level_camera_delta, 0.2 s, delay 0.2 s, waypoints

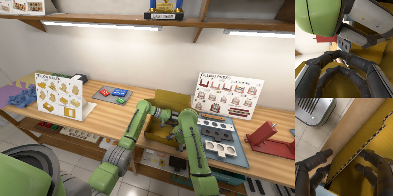R 177 648 317, -2 100 3, -39 -3 92, 43, tips 18 -29 146, 18 29 146, -18 32 147, -18 -30 147. L 211 574 413, 91 35 -20, -35 93 7, 0, tips 19 -3 143, 18 -11 147, -18 -10 147, -18 -2 142. Base. Camera 681, 0 67 75, 100 0 0

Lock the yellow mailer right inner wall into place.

R500500500500500500479t500511497i500484496m500482495r500518495 L469490511501504499500t500478484i500544467m500543468r500470477 B500500500
